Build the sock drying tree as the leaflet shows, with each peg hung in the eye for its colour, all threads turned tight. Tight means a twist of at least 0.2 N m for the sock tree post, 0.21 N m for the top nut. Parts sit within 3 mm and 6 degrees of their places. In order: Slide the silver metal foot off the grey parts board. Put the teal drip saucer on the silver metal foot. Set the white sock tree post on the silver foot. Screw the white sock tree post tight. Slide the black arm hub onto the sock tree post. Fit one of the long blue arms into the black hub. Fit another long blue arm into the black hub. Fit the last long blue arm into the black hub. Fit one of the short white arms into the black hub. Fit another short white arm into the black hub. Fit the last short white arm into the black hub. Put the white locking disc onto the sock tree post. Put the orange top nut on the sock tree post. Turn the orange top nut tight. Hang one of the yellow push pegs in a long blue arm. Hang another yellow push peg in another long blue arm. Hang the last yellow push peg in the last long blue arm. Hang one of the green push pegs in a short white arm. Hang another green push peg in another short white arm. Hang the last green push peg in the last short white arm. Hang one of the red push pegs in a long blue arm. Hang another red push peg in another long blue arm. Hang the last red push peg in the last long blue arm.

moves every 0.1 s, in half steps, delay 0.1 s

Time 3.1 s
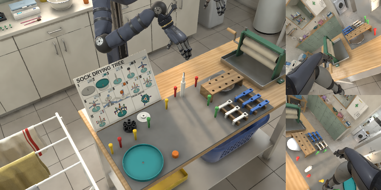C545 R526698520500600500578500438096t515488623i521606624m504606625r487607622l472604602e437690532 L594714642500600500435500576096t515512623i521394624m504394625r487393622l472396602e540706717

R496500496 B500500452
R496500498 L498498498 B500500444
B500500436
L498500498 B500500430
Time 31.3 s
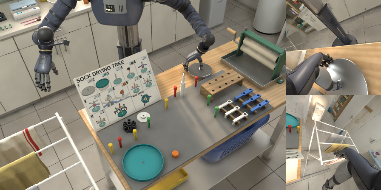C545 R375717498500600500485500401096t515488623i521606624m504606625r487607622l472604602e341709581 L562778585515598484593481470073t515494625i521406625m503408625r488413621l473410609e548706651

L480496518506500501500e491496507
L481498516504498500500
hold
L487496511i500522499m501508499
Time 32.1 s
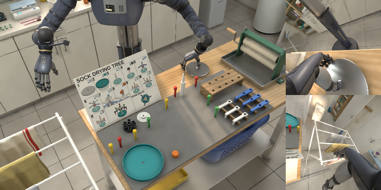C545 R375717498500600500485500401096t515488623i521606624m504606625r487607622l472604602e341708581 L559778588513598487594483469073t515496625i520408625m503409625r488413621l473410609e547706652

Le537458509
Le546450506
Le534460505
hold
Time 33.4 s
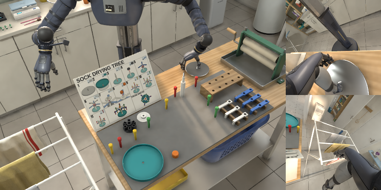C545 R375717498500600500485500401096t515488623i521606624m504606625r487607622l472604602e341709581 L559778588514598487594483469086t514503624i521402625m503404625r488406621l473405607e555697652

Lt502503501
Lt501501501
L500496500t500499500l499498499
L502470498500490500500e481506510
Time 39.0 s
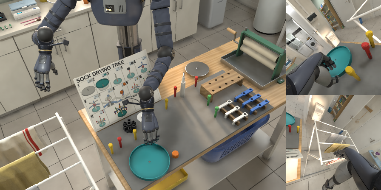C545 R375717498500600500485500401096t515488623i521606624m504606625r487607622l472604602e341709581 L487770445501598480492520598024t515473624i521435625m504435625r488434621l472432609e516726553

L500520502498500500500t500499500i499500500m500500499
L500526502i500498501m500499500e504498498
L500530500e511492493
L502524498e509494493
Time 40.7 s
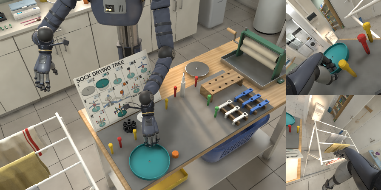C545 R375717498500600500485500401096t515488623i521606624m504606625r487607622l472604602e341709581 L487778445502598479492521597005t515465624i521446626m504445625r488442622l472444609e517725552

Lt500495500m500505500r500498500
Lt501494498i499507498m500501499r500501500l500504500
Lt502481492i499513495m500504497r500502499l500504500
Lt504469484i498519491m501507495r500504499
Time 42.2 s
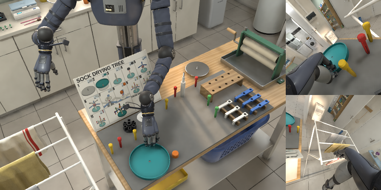C545 R375717498500600500485500401096t515488623i521606624m504606625r487607622l472604602e341709581 L487777445502598480492520598000t515461623i521448626m505448625r488442621l472451609e517725552

L506438503
L513428511
L532434527
L551450542
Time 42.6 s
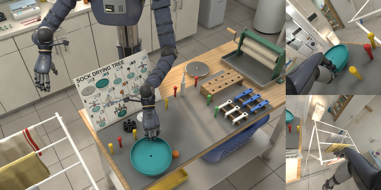C545 R375717498500600500485500401096t515488623i521606624m504606625r487607622l472604602e341709581 L490763448501598480492520598000t515461623i521448626m505448625r488442621l472451609e523725554

L564456554
L567458558
L558466551
L543476538
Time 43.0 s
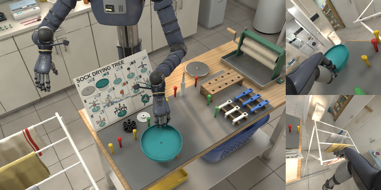C545 R375717498500600500485500401096t515488623i521606624m504606625r487607622l472604602e341709581 L504755459501598480492520598000t515461623i521448626m505448625r488442621l472451609e537726564

L526496522
L513514509
L504514502e510498505
Le508496501
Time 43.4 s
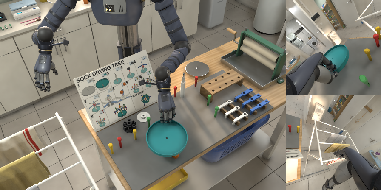C545 R375717498500600500485500401096t515488623i521606624m504606625r487607622l472604602e341709581 L507756462501598480492520598000t515461623i521448626m505448625r488442621l472451609e541726567

hold
L500498502
hold
R500490500e500490500 L500488500498500498500e500492502
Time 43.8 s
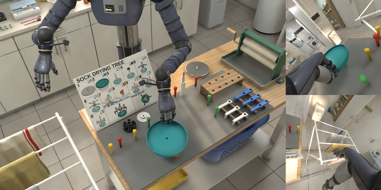C545 R375717498500600500485500401096t515488623i521606624m504606625r487607622l472604602e341709581 L507756462501598480492520598000t515461623i521448626m505448625r488442621l472451609e541725567

R500474500e500474500 L500474500e500476502
R500458500e500460498 L500458500e500462500
R500450502e500456496 L500448502e502456498
R500450502e500456496 L500448502e502458498
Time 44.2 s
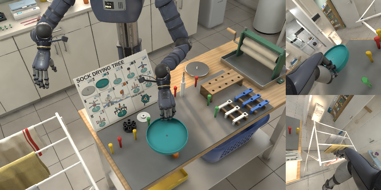C545 R375709498500600500485500401096t515488623i521606624m504606625r487607622l472604602e341701581 L508748462502598480493520598000t515461623i521448626m505448625r488442621l472451609e541718567

R500456502e500458498 L500456500e500460500
R500462500e500460502 L500462500e498460502
R500472500e501462506 L500470500t504468484m499508496e498460504
R500486500
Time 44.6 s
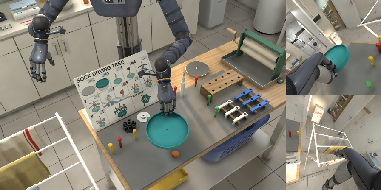C545 R375701498500600500485500401096t515488623i521606624m504606625r487607622l472604602e341693581 L508739462502598480493520598000t515461623i521448626m505448625r488442621l472451609e541710567

L500496502
hold
R500498500
hold
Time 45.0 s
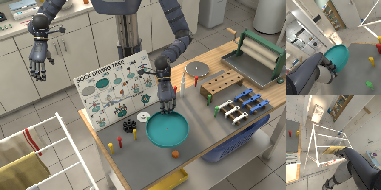C545 R375701498500600500485500401096t515488623i521606624m504606625r487607622l472604602e341692581 L508739462502598480493520598000t515461624i521448626m503448625r488442621l472451609e541709567

L500498500 B500500501
B500500511
B500500527
R504500498 L504500500 B500500545
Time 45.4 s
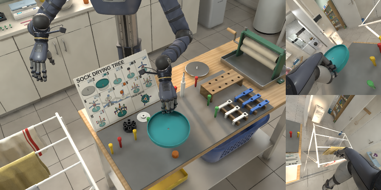C545 R379701495500600500489500401096t515488623i521606624m504606625r487607622l472604602e343692578 L513739464503598480489520597000t515461624i521448626m503448625r488442621l472451609e543709570

L506500501 B500500557
B500500562
R504498500 L504498502 B500500558
B499500547
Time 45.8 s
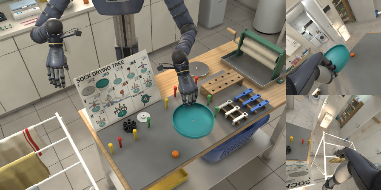C545 R403701484500600500506500400096t515488623i521606624m504606625r487607622l472604602e353692558 L541739477506598481472520594000t515461624i521448626m503448625r488443621l472451609e551709586

B499500531
R494500503 L492498499 B499500513
R492500501 L492498497
hold
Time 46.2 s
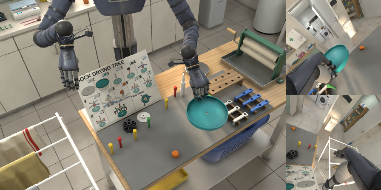C545 R411701482500600500512500401096t515488623i521606624m504606625r487607622l472604602e356692553 L548739482507598481467520592000t515461624i521448626m503448625r488443621l472451609e553709592

hold
hold
hold
L516496525500508500500
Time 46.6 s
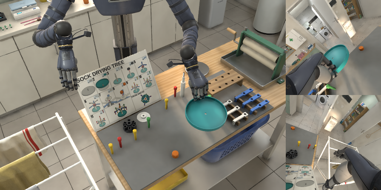C545 R410701482500600500512500401096t515488623i521606624m504606625r487607622l472604602e356692553 L548739482507598481467520592000t515461624i521448626m503448625r488443621l472451609e553709592

L534492553500516500500t504469484i497524488m501507497r500503499
L553488579502522500500
L564486594502526502500
L568486600502528502500
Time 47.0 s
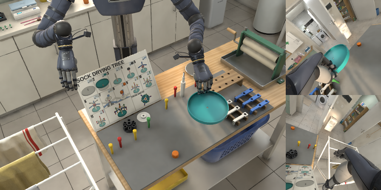C545 R410701481500600500512500401096t515488623i521606624m504606625r487607622l472604602e356692554 L558737497504598482481519596000t515461624i522448626m503448625r488442621l472451609e567701608

L566486600502530502500
L560488595502528502500
L554490593502526500500
L545494588502526500500e549380562
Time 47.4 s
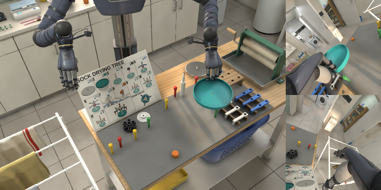C545 R410701482500600500512500401096t515488623i521606624m504606625r487607622l472604602e356692553 L571735518500598483501517598000t515461624i522449626m503448625r488442621l472451609e584678628

L537496585504524502500e523414558
L537500585504522500500e494462568
L536504597502524500500e473494582
L533508611502524500500e448528594
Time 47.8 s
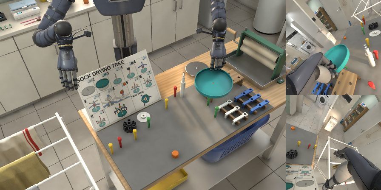C545 R410701481500600500511500401096t515488623i521606624m504606625r487607622l472604602e356692554 L578735536497599485519516597000t515461624i522448626m503448625r488442621l472451609e585667642

L526512619504524500500e428554594
L518518620504524500500e417564581
L508524619504524500500e416556569
L502528619504522500500e417548557
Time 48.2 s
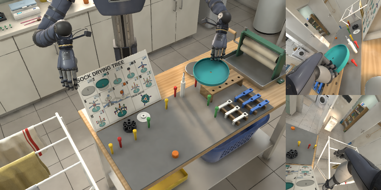C545 R410701482500600500512500401096t515488623i521606624m504606625r487607622l472604602e356692553 L583738561495599488536513592000t515461624i522448626m503448625r488442621l472451609e568678660

L496530618504522500500e416544547
L492534618504522500500e420534541
L492534618504520500500e425530534
L490536614504518500500t503469484m502508496r500505498e437518529
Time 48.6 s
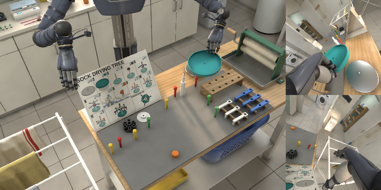C545 R410701482500600500512500401096t515488623i521606624m504606625r487607622l472604602e356692553 L582745586494599490550511586000t515461624i522448626m503448625r488442621l472451609e551686670

L491550602504518500500
L491562582504514502500
L494566548502508502500
L498558520
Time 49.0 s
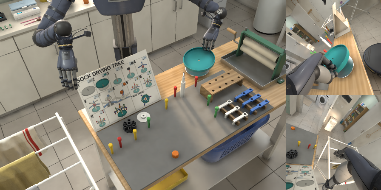C545 R410701482500600500512500401096t515488623i521606624m504606625r487607622l472604602e356692553 L580757603493599493558510581000t515461624i522449626m505448625r487443621l472451609e545687673

L500534504
hold
hold
L498498502
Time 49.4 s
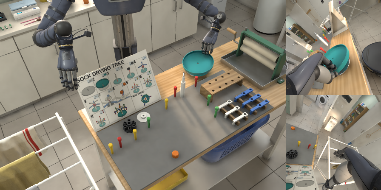C545 R410701481500600500512500401096t515488623i521606624m504606625r487607622l472604602e356692554 L580761604493599493558510581000t515461624i522448626m505448625r487443621l472451609e544689671

hold
hold
L500508498
L498522496
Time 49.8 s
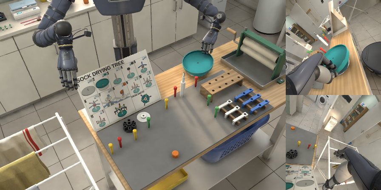C545 R410701482500600500512500401096t515488623i521606624m504606625r487607622l472604602e356692554 L580762604493600493558510581000t515461624i522449626m505448625r487443621l472451609e544689671

L498528496
L498522500
L500512502
L500508502
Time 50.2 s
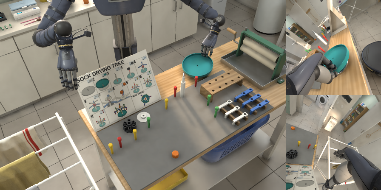C545 R410701482500600500512500401096t515488623i521606624m504606625r487607622l472604602e356692554 L580767603493600493558510581000t515461624i522448626m505448625r487443621l472451609e544692669

L502504502
L502502504
L504500504
L504500504
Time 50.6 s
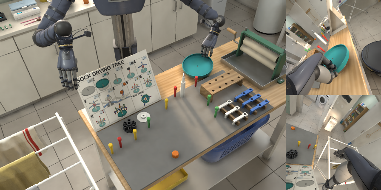C545 R410701482500600500512500401096t515488623i521606624m504606625r487607622l472604602e356692554 L580767604493599493558510581000t515461624i522448626m505448625r487443621l472451609e544692669

L504504504
L501508506
L502514504
L502518504
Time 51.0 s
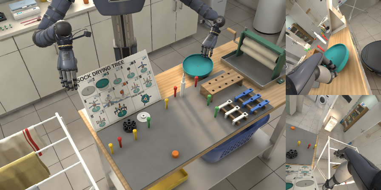C545 R410701481500600500511500401096t515488623i521606624m504606625r487607622l472604602e356692554 L581769604493599493558510581000t515461624i522448626m505448625r487443621l472451609e544693668

L502520502
L500522502
L500520502500502500500
L500516502
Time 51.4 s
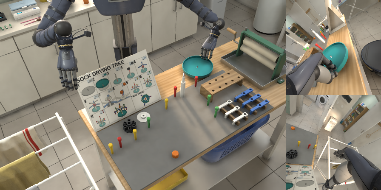C545 R410701481500600500512500401096t515488623i521606624m504606625r487607622l472604602e356692554 L581774605493599493558510581000t515461624i522448626m505448625r487444620l472451609e545694666

L502514502500500500500
L502510502
L500506500t503469485i496525487
hold
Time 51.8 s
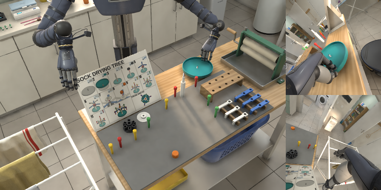C545 R410701482500600500512500401096t515488623i521606624m504606625r487607622l472604602e356692554 L581776605492599493558510581000t515461624i522449626m505448625r488444620l472451609e545695665

hold
Lt503470486i497523489m500506497r501503499
Lt501485495i498511496m500503499r500501499
Lt500501500i501500500m500499500r500499500
Lt500501500i501498500m500498500r500498500l500498500
Lt500502500i501497500m500497500r500497500l500496500
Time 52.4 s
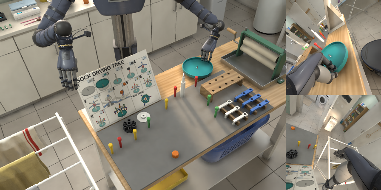C545 R410701482500600500512500401096t515488623i521606624m504606625r487607622l472604602e356692554 L581776605493599493558510581002t515464624i522448626m505447625r488443620l472450609e545695665

Lt500503500i500496500m500496500r500496500l499495500
Lt500508499i500487499m500491500r500491501l500485501
Lt500516499i500478498m500484500r500483501l499480500
Lt500522500i500470496m499482500r500478501l500479500
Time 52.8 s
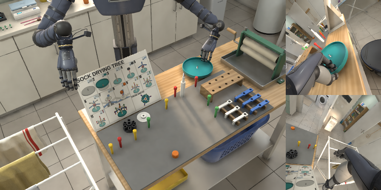C545 R410701482500600500512500401096t515488623i521606624m504606625r487607622l472604602e356692554 L581776605493599493558510581019t515471624i522438626m505438625r488433621l472436610e545695665

Lt500525501i499470498m499474501r500474501l500476499
L500500500t500523501i499474500m499472500r500477502l501477497
L500500500t500517500i499485501r500482500l501483497
Li500494501r500492499
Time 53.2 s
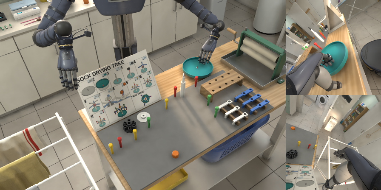C545 R410701482500600500512500401096t515488623i521606624m504606625r487607622l472604602e356692553 L581776605493599493558510581080t515500625i521404625m504407625r488404623l472407608e545695665

Lr500499499l500497499
Ll500497499
L498486496
L495466490
